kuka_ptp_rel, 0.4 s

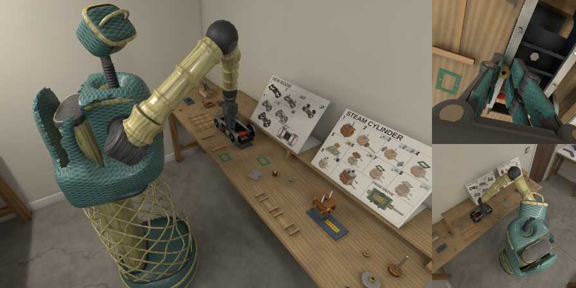R joints 131 -7 43 105 -45 -42 146, 606 175 114, 1 -1 -100, 96 29 1, 16. Torso joints 724. Base. Camera 226 -985 883, 19 78 -60, 96 -26 -4

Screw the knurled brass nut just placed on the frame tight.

PTP_REL {A1 -0.09, A2 -0.07, A3 0.09, A4 -0.18, A5 0.10, A6 -0.17, A7 -0.20}
GRIP(31.0)
